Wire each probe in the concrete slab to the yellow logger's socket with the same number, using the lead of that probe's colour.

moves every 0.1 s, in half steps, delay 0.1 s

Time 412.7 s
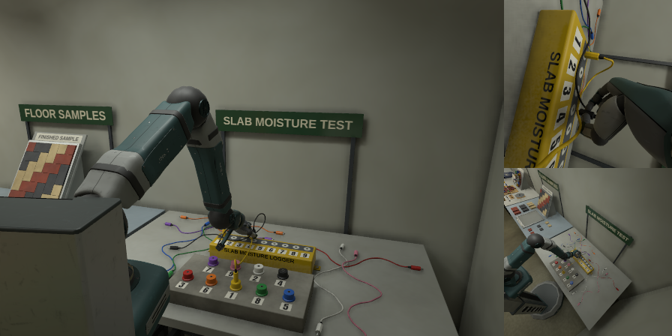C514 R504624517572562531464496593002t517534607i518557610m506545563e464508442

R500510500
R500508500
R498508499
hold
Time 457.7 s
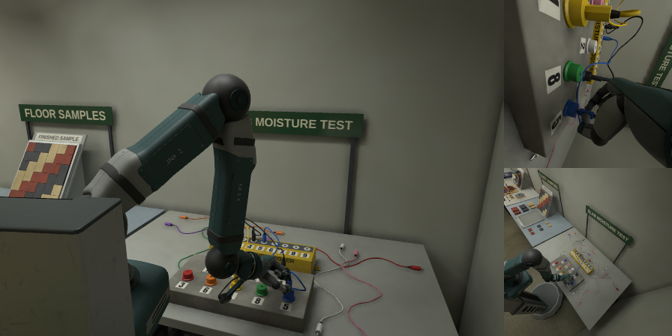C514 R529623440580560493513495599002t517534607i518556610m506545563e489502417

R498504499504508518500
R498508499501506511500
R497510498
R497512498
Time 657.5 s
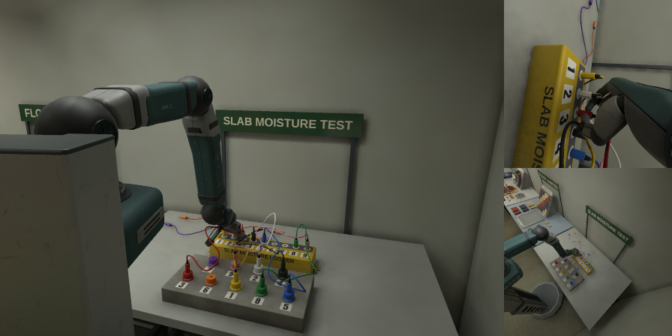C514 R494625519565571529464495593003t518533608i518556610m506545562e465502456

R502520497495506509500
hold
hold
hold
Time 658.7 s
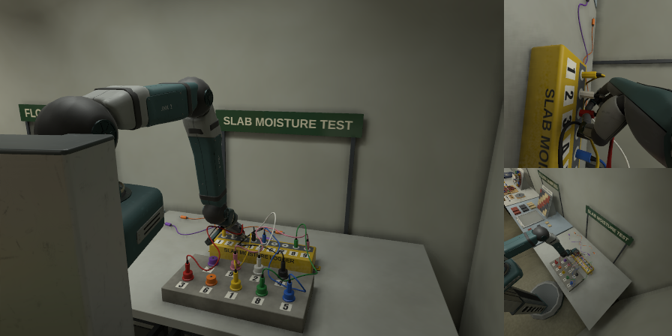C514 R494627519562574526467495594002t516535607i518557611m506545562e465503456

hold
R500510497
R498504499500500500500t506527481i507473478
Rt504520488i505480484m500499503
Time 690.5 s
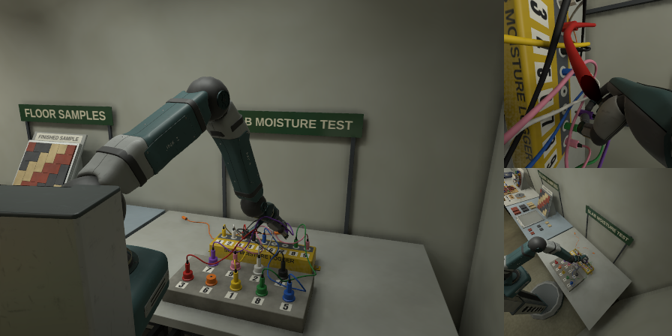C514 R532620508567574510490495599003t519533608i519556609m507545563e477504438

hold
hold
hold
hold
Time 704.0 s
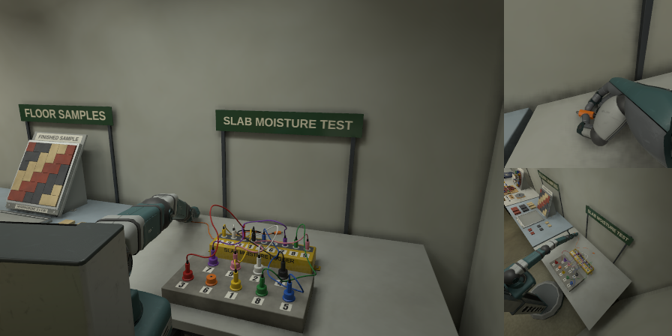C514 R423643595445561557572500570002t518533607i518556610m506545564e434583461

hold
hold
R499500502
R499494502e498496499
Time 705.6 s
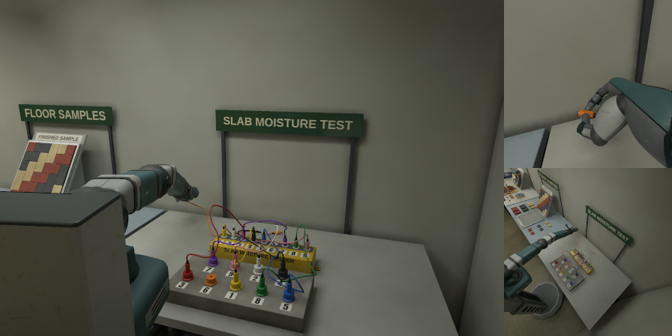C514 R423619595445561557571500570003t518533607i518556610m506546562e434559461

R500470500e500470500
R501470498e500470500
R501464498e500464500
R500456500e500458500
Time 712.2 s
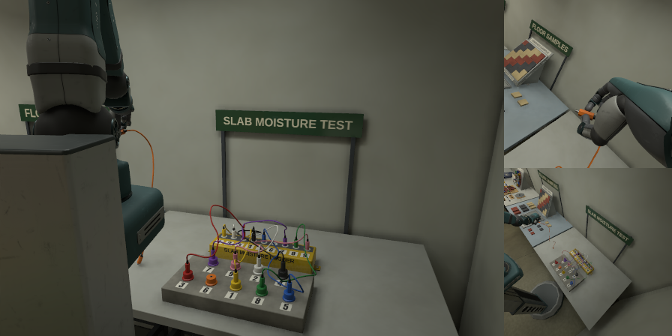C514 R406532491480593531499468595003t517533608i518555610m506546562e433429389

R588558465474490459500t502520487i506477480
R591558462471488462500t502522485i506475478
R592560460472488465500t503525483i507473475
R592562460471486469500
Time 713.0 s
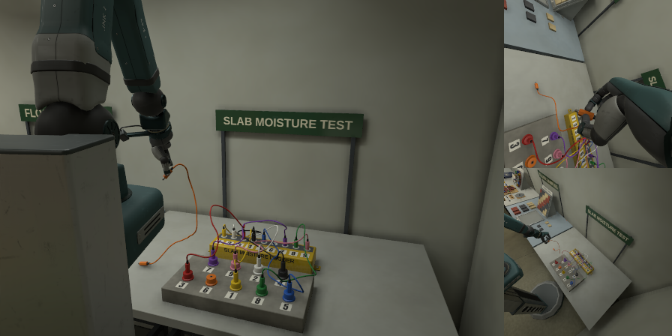C514 R447561472528596494473514595003t517533608i519555610m506546562e439432403

R593574453480490484500
R589578455485492486500
R583586459492492484500
R567598463508490481500
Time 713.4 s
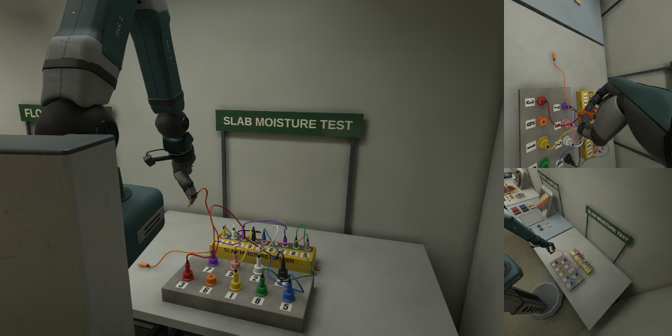C514 R464576463539591485469529591003t517533608i519555610m506546562e446437413

R547606473521490476500
R526608483535494474500
R513606490545498475500
R502596494546500477500
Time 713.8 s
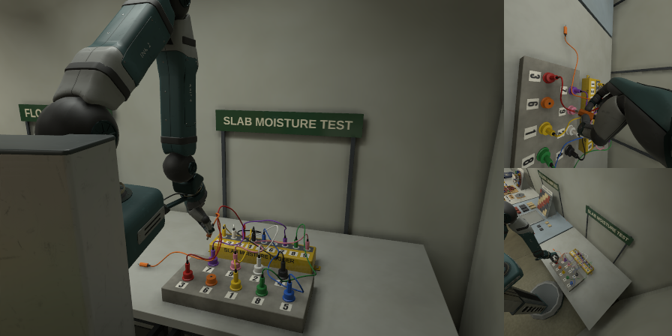C514 R474597458553585499467522592003t517533608i518555610m506546562e460456435

R498584496540500481500
R497570495527500488500
R497556498515500494500
R497532500t504526482i506474479
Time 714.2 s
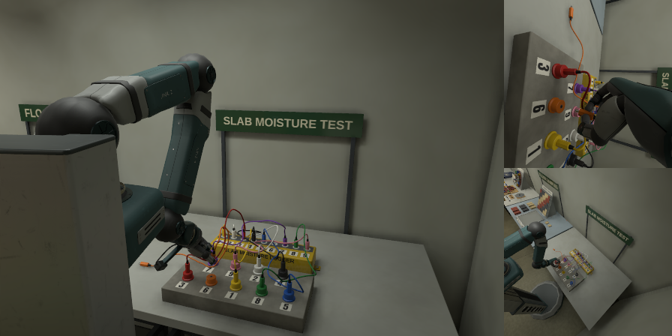C514 R475617457564574521469500595003t517533608i518555610m506546562e468496453

Rt503522485i505477482m500500499
Rt502518488i504480486m500500498
R500498500t502515491i504483488
Ri503483489m500499500
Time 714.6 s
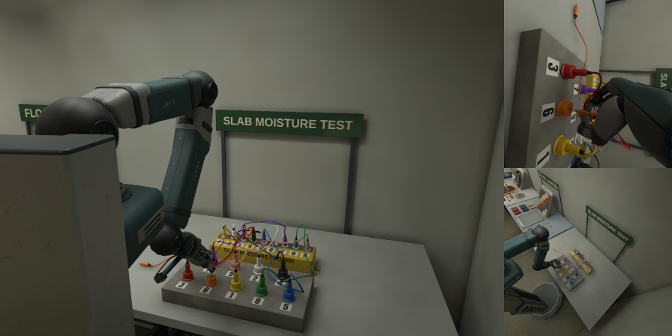C514 R475620457564573523468498595003t517533608i519555610m506546561e468499454

Rm500500501
hold
hold
hold
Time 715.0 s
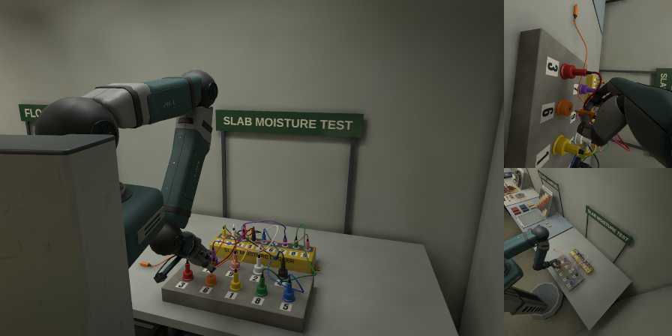C514 R475620457564573523468498595002t517533608i519555611m506545561e468498454

hold
hold
hold
hold
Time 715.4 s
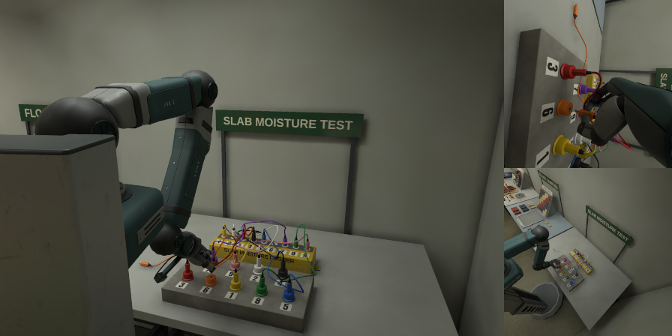C514 R475620457564573523468498595003t517533608i519555611m506546562e468498454

hold
hold
R498504499505494491500
R495506496508490483500
R492508497509488482500
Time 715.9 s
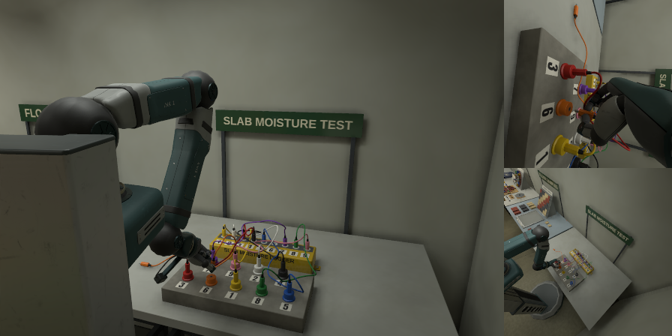C514 R475620457566571525467498594003t517533608i519555611m506546562e468500454

R494506498509490482500
R498504499507494488500
hold
hold
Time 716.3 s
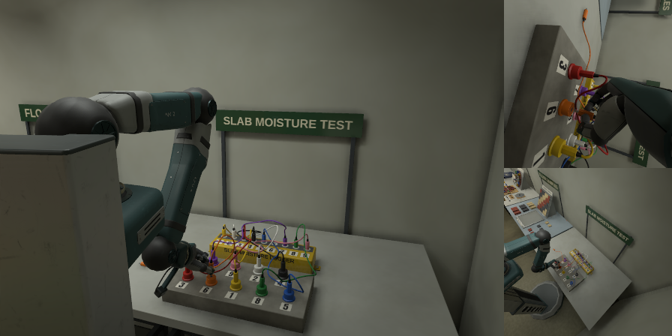C514 R474621457571562533460496592003t517533608i519555611m506546562e467509455

hold
hold
R500500497502496491500
R498502496504494485500
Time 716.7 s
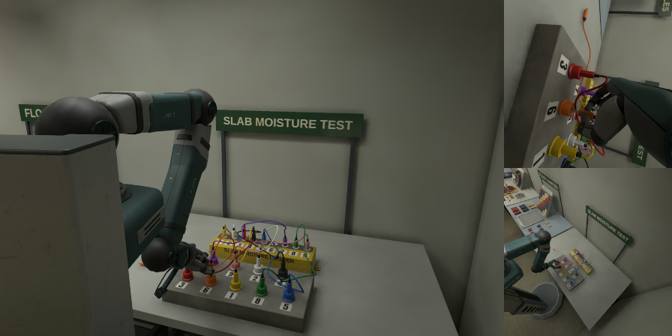C514 R474621457572561534460496592003t517533608i519555611m506546562e467509455

R498506496503496490500
R498508499
R500510500i504482487m500500501
R500510500t502518489i504480485
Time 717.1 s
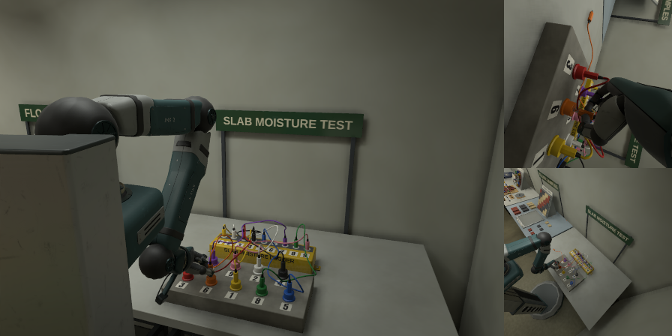C514 R474622457574556537457497590003t517533608i519555611m506546562e467514456

R503508500t503521487i505478483
R503508500t503523485i506476481
Rt504525482i507474478
Rt504527480i507472475
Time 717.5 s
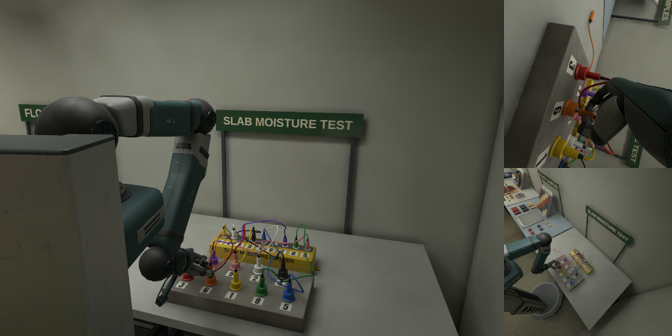C514 R474623457574556537457497590002t516533608i518555611m506546562e467515456

hold
hold
hold
hold
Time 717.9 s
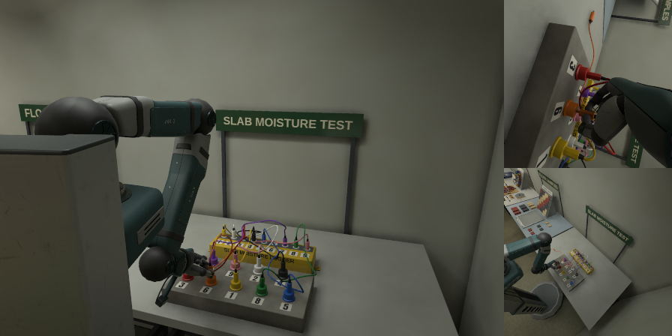C514 R474623457574556537457497590002t516534607i518556611m506546563e467515456

R503504500497504508500
R503504500493508515500
R504504501492510519500
R504506501492510519500
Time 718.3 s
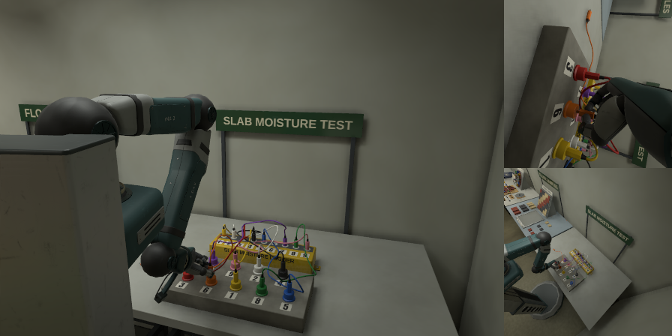C514 R474623457571562533460496592002t516534607i518556611m506546563e467513456

R504508498496508512500
R502510497
R501512496
R502514494
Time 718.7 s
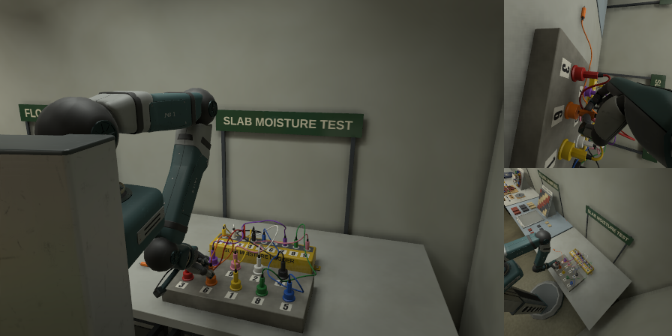C514 R474624457568568529465495593002t516534607i518556611m506546563e467509455

R502514494
R502516494
R504514495
hold
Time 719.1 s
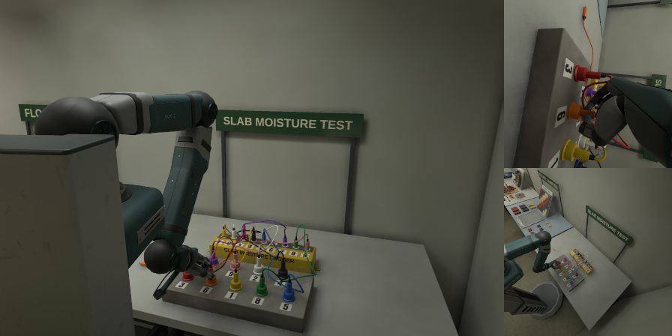C514 R474625457568568529465495593002t516535607i518557611m506546563e468511455

hold
hold
hold
hold
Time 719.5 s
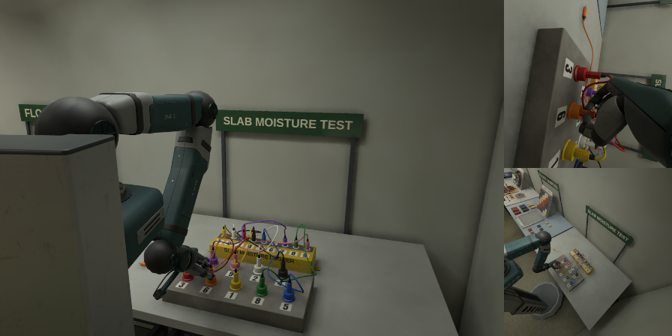C514 R474625457568568529465495594002t515535607i518557611m506546563e468511455

R502504497
R501500498498500499500t506526482i507472477
R500500500t504519488i505479483m500499503
Rt502505496i501497493m500499506
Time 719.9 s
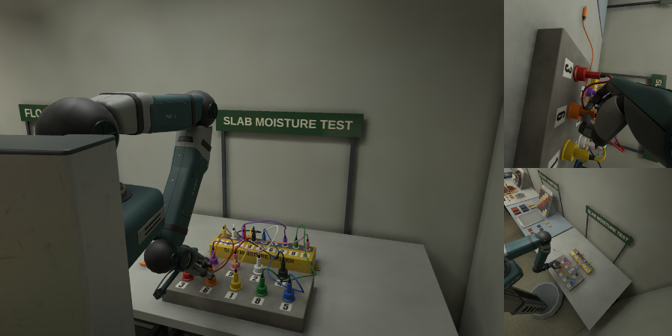C514 R474625457568568529465495593002t516534607i518556611m506546563e468510455

R501500498t501493500i499510496m500498509
Rt501491500i499513497m500499508
Rt501489501i499513498
Rt500494500i499510499
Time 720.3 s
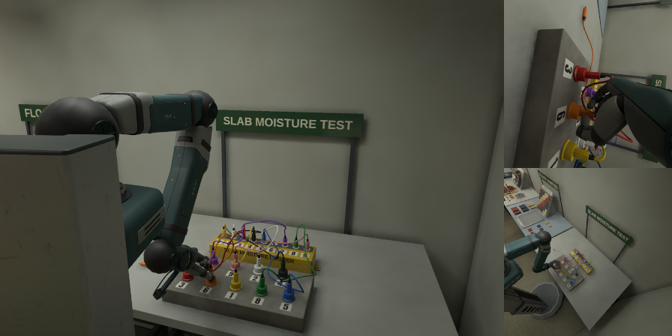C514 R474625457568568529465495593012t517528607i517566607m506543572e467510455

Rt500498499i499506499m500500502
R502494501500500500500t500501499
R497464500i500501501
R496432502503500502500i500499501
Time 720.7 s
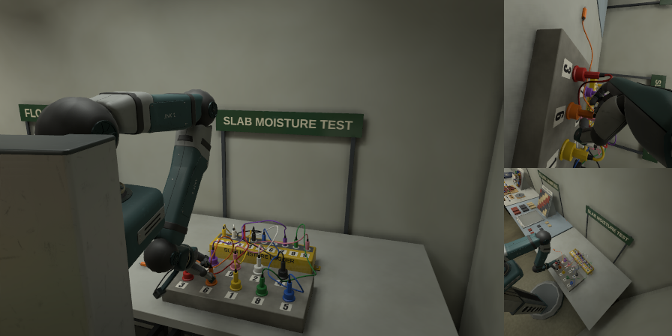C514 R474624457567568529464495593019t517525606i517573606m506543574e467510455

R496410512518506506500i500497501
R496402525536510513500i500496500
R492408537545512520500
R481418546550508527500t500499500i500499500
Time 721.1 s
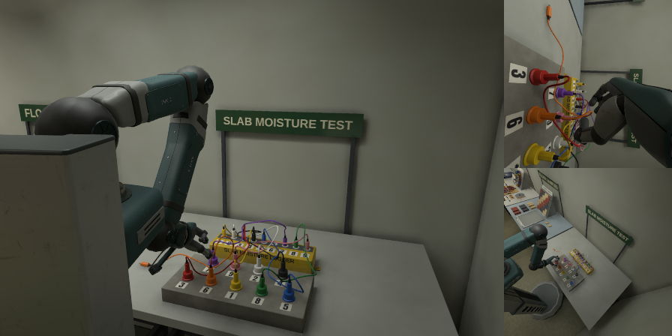C514 R472604461564567538470477593017t517525606i517570607m506543574e465496454

R467436555547504534500t500502499i500498499m500500499
R454454558539500544500t500499500i500500501m499500500
R443476560531496552500m499500500
R433496557520494556500m500500501
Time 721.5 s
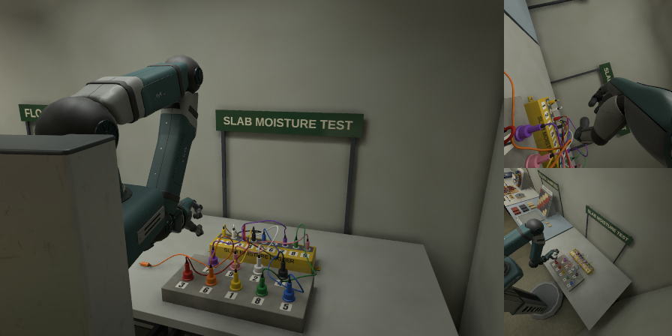C514 R464592473546569557485443581016t517526606i517569607m506543574e459490455

R426516552507492556500
R423530549495494555500
R424544542485496554500i500500499
R426554536478498554500
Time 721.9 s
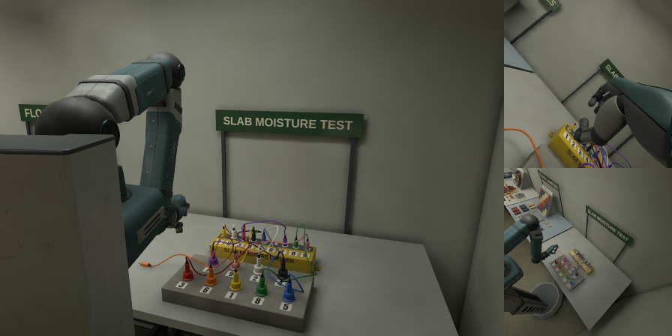C514 R447597484512580559506440580017t517524606i517570608m506543575e448488457

R428564530472502549500
R430572524467504545500
R434578519465506541500
R441580517463510537500
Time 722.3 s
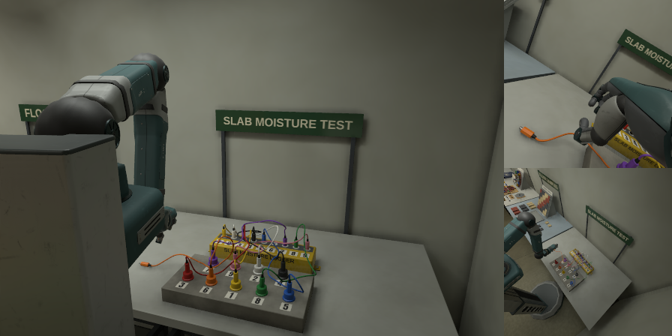C514 R431612489482589541526464590017t517524606i517570607m506543575e438489458

R450578512464512530500
R461570508469512524500
R473560502476510517500
R484548500483508512500
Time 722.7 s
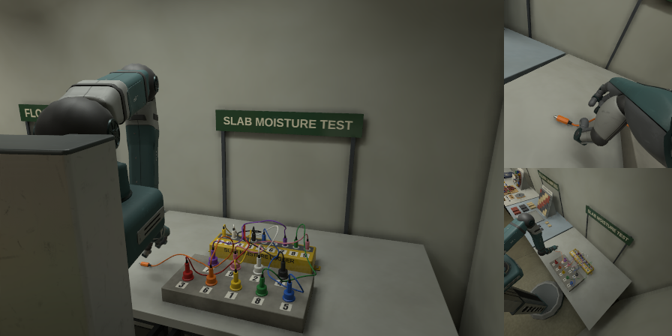C514 R420630491465591520539495592017t517524606i517570607m506543575e430496460

R493528499491506505500
hold
R500500500500500500500
hold
R498502503
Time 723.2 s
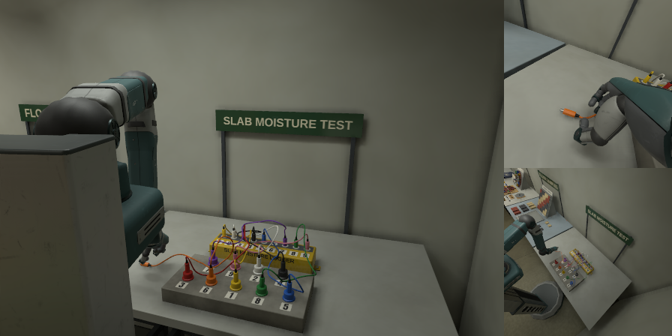C514 R419633491462591517541500591017t517524606i517570607m506543575e429499460

R485512513500496500500
R469524524500492500500
R467532523501492498500
R476534514
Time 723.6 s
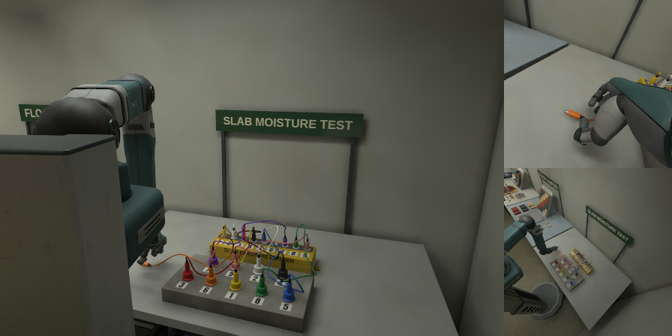C514 R415636493462591516539500592017t517524606i517570607m506543575e426501460

R487530507500498500500
R495522503t500505500i500496500
R499512502
R500504500i500496500
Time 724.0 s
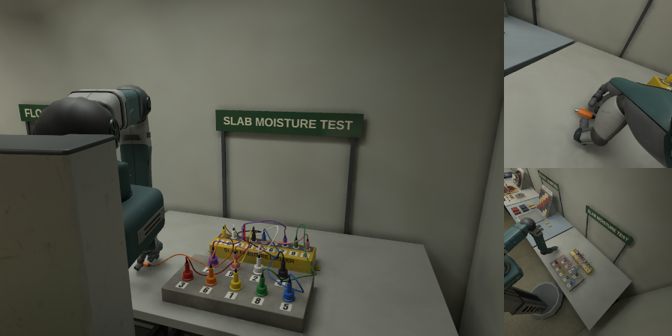C514 R412643495462591515536500593015t517526606i517568607m506543575e424508461

Ri500495500
hold
Rt500501500i500495500
Rt500502500i500495500
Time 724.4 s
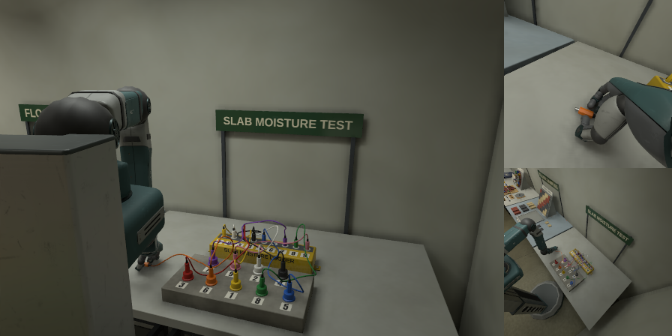C514 R412643495462591515536500593009t517530606i518564608m506543575e424508461

Rt500503500
Rt500503500i500495500
Rt501503500i501495500
Rt501503500i501495500
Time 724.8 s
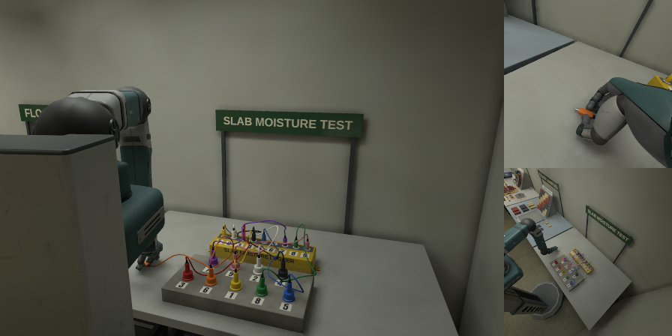C514 R412643495462591515536500593004t517532606i518559608m506543575e424508461

Rt500499499i500499499m500500499
Rt500502498i500498498m500500498
Rm500500497
R500500500503502502500t500503499i500497499m500500497
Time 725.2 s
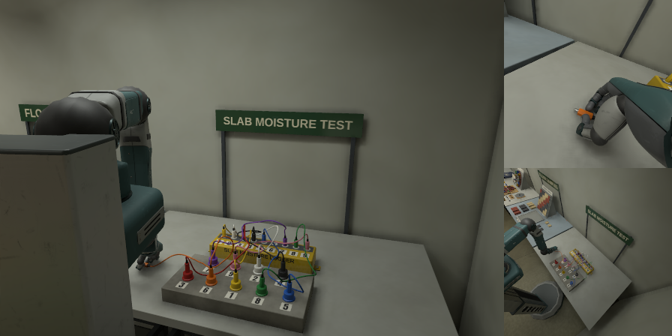C514 R412643495462591515536500593003t518532606i518557608m506543574e424508461

R500500500509514515500m500500497
R500502497513526528500i501496498m500500497
R501504496520532539500m500500497
R502506497525532543500
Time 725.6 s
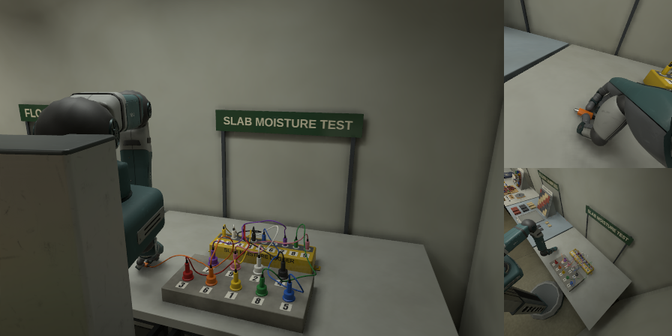C514 R411643496454586524545499589003t518533606i518558609m506544570e424512461

R502504497526526538500m500500497
R501504498524518531500
R501504498515510520500
hold
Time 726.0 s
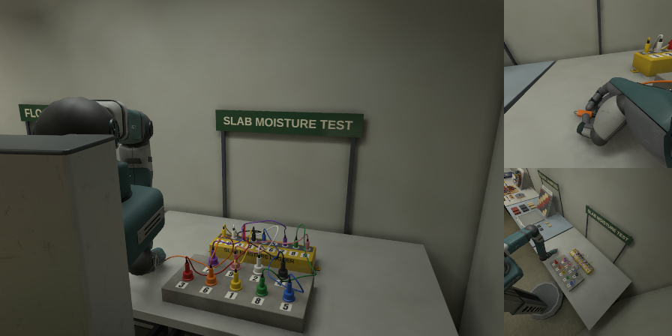C514 R411643496440564547562500579003t518533607i519558608m506544567e424524460

hold
R500500500500500500500
hold
Rt501509496i502490495m500500501
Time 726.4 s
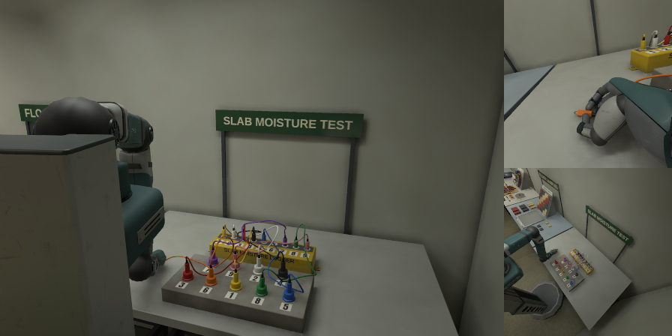C514 R411643496439561550563500578002t518533606i519558608m506544566e425526460

Rt502517490i504483489
Rt503525483i505476482m500501499
Rt503526482i505476481m500501498
R500498500m500500497
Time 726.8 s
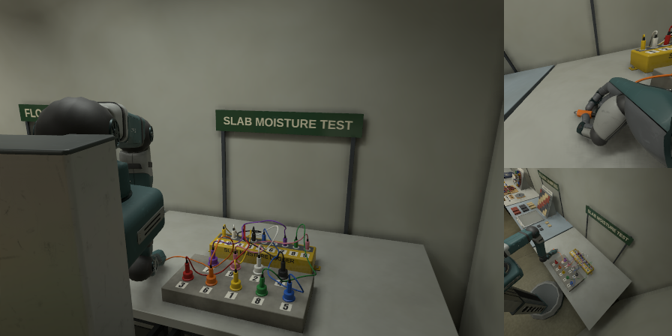C514 R411643496439561550563500578002t518533607i518557608m506544567e424526460

R502496501i506475481m500500497
R502476501t503527481m500501498
R502444501
R506412502501500496500t503528479i506475480
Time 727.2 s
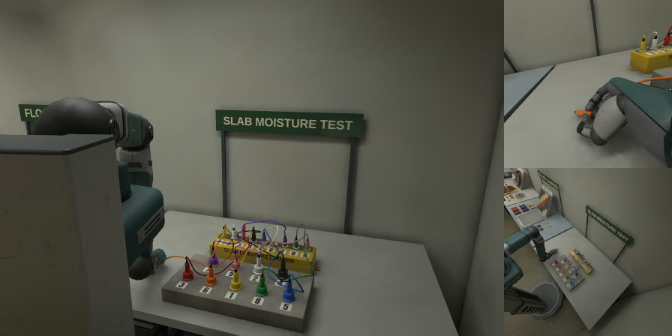C514 R411639496439561550563500577003t518533608i519556609m506545563e425520461

R512390501500498490500
R520378503500496484500
R530376503502494478500
R539378505501494473500
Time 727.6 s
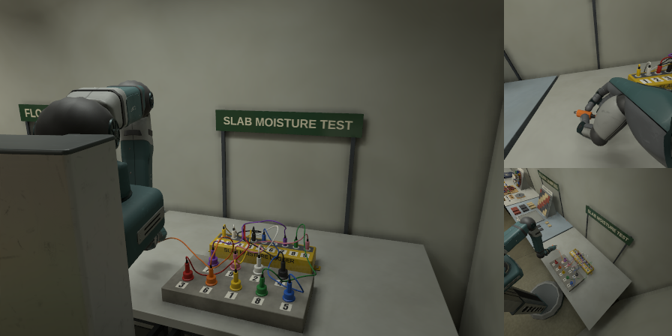C514 R414619496443566549562496578003t518533608i519556609m506545563e427501460

R546382506499494472500
R549384508499494469500
R554388509499492466500
R557390509497492465500
